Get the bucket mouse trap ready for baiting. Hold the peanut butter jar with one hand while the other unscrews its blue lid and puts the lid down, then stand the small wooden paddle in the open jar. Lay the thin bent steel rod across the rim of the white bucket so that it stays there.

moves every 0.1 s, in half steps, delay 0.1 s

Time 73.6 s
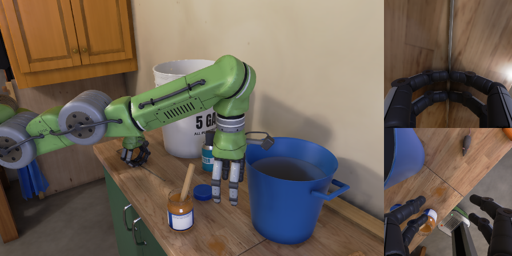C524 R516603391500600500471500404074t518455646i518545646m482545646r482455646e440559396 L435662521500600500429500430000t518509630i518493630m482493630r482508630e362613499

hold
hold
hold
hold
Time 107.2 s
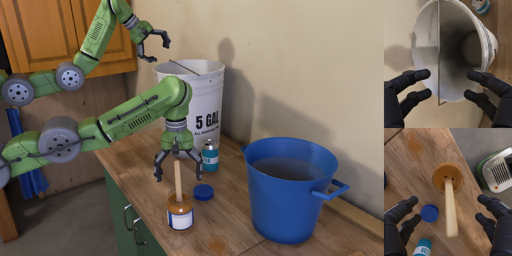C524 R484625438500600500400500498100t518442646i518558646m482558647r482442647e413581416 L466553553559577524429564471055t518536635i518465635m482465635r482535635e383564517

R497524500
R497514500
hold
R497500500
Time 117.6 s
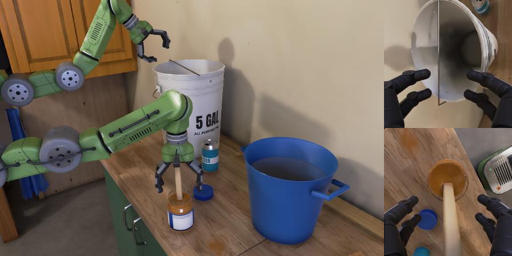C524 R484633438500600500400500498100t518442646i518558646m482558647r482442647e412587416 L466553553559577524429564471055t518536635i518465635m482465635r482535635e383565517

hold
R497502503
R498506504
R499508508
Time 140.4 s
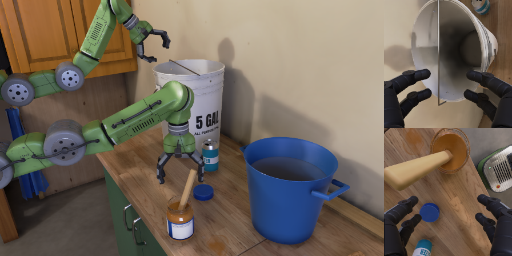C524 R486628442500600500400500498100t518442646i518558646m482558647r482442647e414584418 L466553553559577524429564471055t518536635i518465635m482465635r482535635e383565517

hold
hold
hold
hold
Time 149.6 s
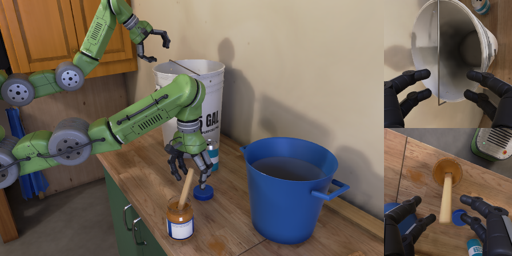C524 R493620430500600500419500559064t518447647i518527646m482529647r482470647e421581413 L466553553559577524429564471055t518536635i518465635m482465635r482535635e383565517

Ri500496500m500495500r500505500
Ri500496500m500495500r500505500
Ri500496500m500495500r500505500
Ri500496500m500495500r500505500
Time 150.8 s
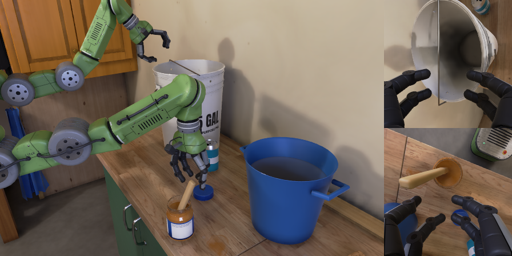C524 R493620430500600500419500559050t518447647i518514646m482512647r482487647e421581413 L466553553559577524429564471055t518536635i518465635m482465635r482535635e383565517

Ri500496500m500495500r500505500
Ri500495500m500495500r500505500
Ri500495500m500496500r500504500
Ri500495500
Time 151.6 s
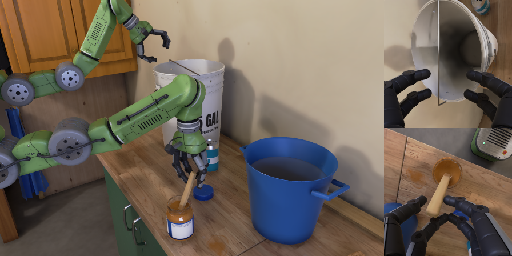C524 R493620430500600500419500559022t518460646i518498642m482505647r482494647e421581413 L466553553559577524429564471055t518536635i518465635m482465635r482535635e383565517

Rt500505501m500499500r500501500
Rt500505500
Rt500505500r500502499
Rt500505500m500497499
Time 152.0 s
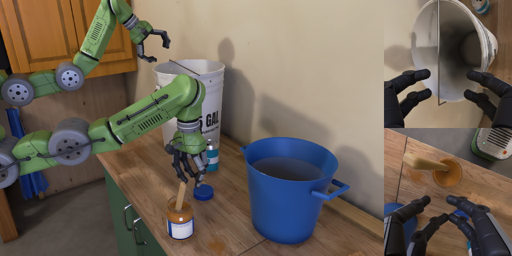C524 R493620430500600500419500559025t518463647i518505647m482507648r482493648e421581413 L466553553559577524429564471055t518536635i518465635m482465635r482535635e383565517

Rt500505500r500503499
Rt500505500
Rt500502500
Rt500510497i500485493m500484492r500516492
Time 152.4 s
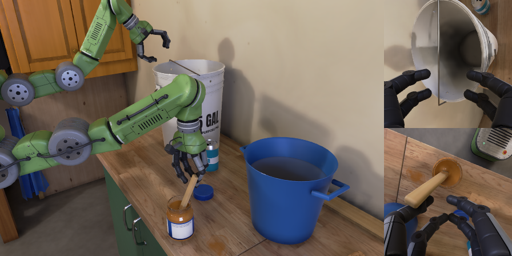C524 R493620430500600500419500559020t518469647i518505647m482507647r482493648e421581413 L466553553559577524429564471055t518536635i518465635m482465635r482535635e383565517

Rt500520494i500473484m500471483r500529483
Rt500525490i500468477m500463474r500537474
Rt500497503i500512506m500499500r500501500
Rt500498503m500501500r500499500
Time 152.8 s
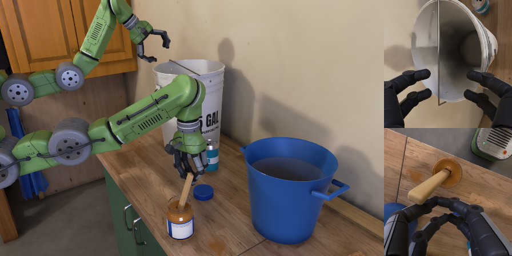C524 R493620430500600500419500559000t518480644i518490639m482505647r482495647e421581413 L466553553559577524429564471055t518536635i518465635m482465635r482535635e383565517

Rt500499503
Rt500503501
Rt500505500
Rt500506499
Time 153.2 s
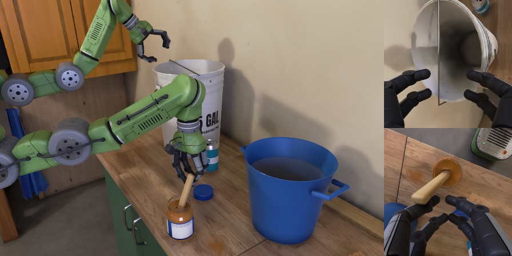C524 R493620430500600500419500559007t518480647i518503646m482507647r482493647e421581413 L466553553559577524429564471055t518536635i518465635m482465635r482535635e383565517

Rt500506499
Rt500505500m500498499r500502499
Rt500504500
Rt500504500
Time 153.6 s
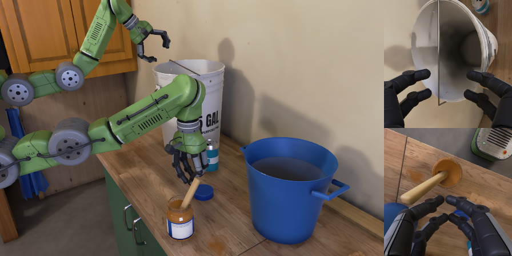C524 R493620430500600500419500559000t518487646i518504646m482507647r482493647e421581413 L466553553559577524429564471055t518536635i518465635m482465635r482535635e383565517

Rt500505500
Rt500505500m500497499r500503499
Rt500505500m500497500
Rt500506497i500490496m500490496r500510496
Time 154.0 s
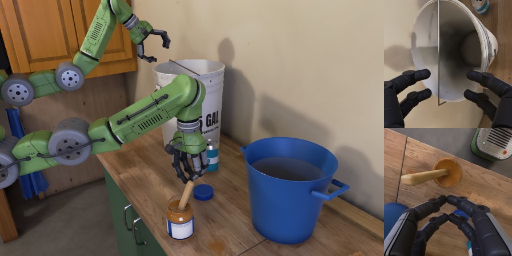C524 R493620430500600500419500559000t518492647i518505647m482507647r482493647e421581413 L466553553559577524429564471055t518536635i518465635m482465635r482535635e383565517

Rt500504498i500493497m500493497r500508497
Rm500493497
hold
Rm500494497r500507497
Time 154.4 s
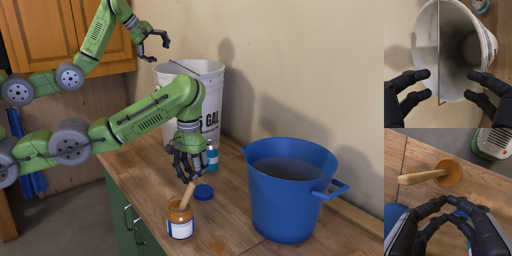C524 R493620430500600500419500559000t518492647i518505647m482506647r482494647e421581413 L466553553559577524429564471055t518536635i518465635m482465635r482535635e383565517

hold
Rr500506497
R496494501t500500499i500499498m500498498r500503498
R497486503t500487501i500513501m500512501r500488501
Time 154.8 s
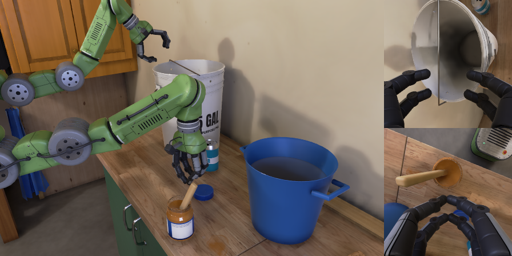C524 R493620430500600500419500559000t518492647i518505647m482506647r482494647e421581413 L466553553559577524429564471055t518536635i518465635m482465635r482535635e383565517

R498470507t500475501i500529501m500527501r500472501
R497452513t500474500i500532500m500531500r500469500
R494438524t500482499i500522499m500522499
R490428537t500492499
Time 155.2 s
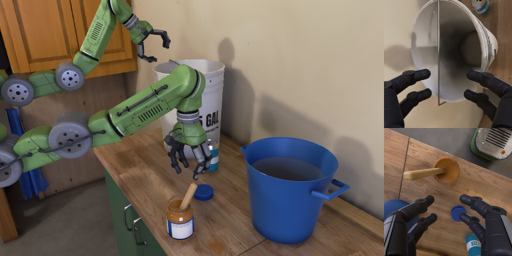C524 R493613432500600500420500559050t518466647i518532647m482532647r482468647e421576414 L466553553559577524429564471055t518536635i518465635m482465635r482535635e383565517

R487430550
R485438557i500501500m500500499r500499500
R484452550m500499500
R489468533e500466518 Le503498503
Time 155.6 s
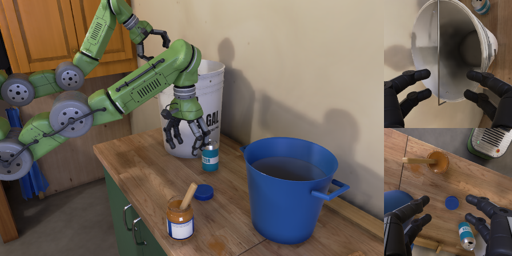C524 R491600442500600500419500559060t518461647i518538647m482538646r482461647e422565419 L466553553559577524429564471055t518536635i518465635m482465635r482535635e383565517

R493482519
hold
hold
hold
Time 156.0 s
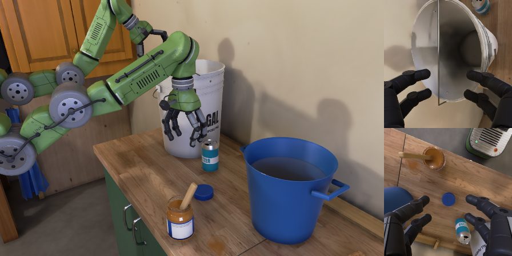C524 R490597446500600500419500559061t518461647i518538647m482538647r482461647e421560421 L466553553559577524429564471055t518536635i518465635m482465635r482535635e383565517

hold
hold
hold
hold
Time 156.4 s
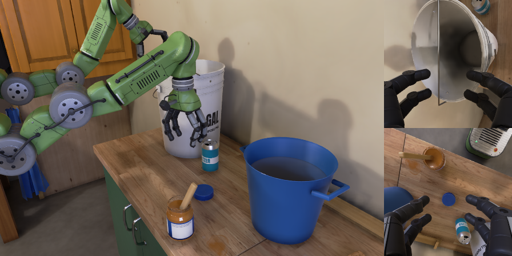C524 R490597446500600500419500559061t518461647i518538647m482538647r482461647e421560421 L466553553559577524429564471055t518536635i518465635m482465635r482535635e383565517

hold
hold
hold
hold
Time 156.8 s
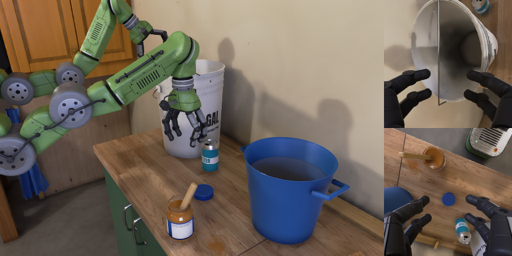C524 R490597446500600500419500559061t518461647i518538647m482538647r482461647e421560421 L466553553559577524429564471055t518536635i518465635m482465635r482535635e383565517

hold
hold
hold
hold
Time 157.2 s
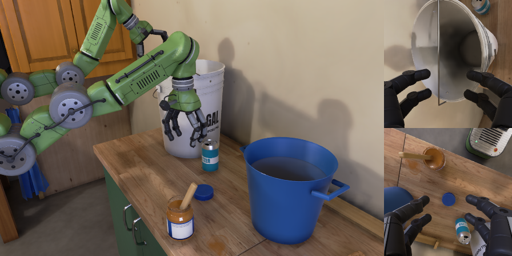C524 R490597446500600500419500559061t518461647i518538647m482538647r482461647e421560421 L466553553559577524429564471055t518536635i518465635m482465635r482535635e383565517

hold
hold
hold
hold
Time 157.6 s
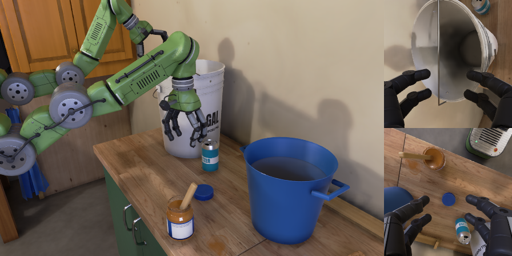C524 R490597446500600500419500559061t518461647i518538647m482538647r482461647e421560421 L466553553559577524429564471055t518536635i518465635m482465635r482535635e383565517

done
